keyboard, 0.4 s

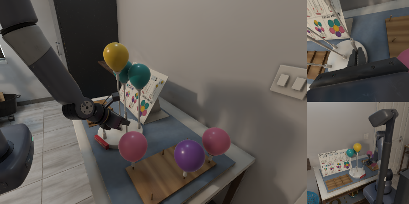R -98 361 520, 51 61 60, 76 1 -65, 6. Base. Camera 1340, 2 45 90, 100 -5 0

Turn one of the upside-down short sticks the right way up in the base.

> d2 f3 w2 x5
